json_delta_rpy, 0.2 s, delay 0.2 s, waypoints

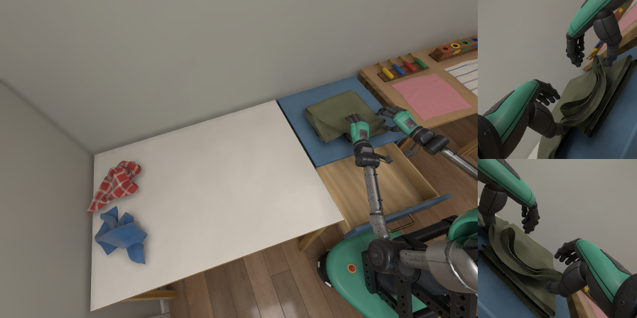R 577 -90 880, 75 11 -66, 62 25 74, 52, tips 15 13 124, 21 80 125, 4 80 125, -13 80 122, -28 83 110. L 588 50 878, 72 -10 -69, -58 47 -67, 53, tips 15 -13 124, 21 -81 125, 4 -81 126, -12 -81 121, -28 -83 110. Base. Camera 120 654 1714, 51 -9 -86, -31 -95 -9

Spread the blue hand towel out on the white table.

{"right": {"position": {"x": -17.1, "y": -0.7, "z": 0.0}, "thumb": {"thumb_x": -0.1, "thumb_y": -0.1, "thumb_z": -0.3}, "index": {"index_x": -0.1, "index_y": -0.2, "index_z": 0.0}, "middle": {"middle_x": 0.0, "middle_y": 0.4, "middle_z": -0.2}, "ring": {"ring_x": 0.0, "ring_y": 0.4, "ring_z": 0.3}, "little": {"little_x": 0.1, "little_y": 0.2, "little_z": 0.0}}, "left": {"position": {"x": -15.8, "y": 0.0, "z": 0.0}, "rotation": {"roll": 0.0, "pitch": -0.3, "yaw": 0.2}, "grip": 0.54, "thumb": {"thumb_x": -0.2, "thumb_y": -0.4, "thumb_z": -0.1}, "index": {"index_x": -0.3, "index_y": -0.1, "index_z": 0.1}, "middle": {"middle_x": -0.1, "middle_y": -0.4, "middle_z": -0.1}, "ring": {"ring_x": -0.1, "ring_y": -0.2, "ring_z": 0.0}, "little": {"little_x": 0.1, "little_y": 0.1, "little_z": 0.0}}, "base": {"forward": 0.1, "left": -0.2, "turn_left": 0.0}}
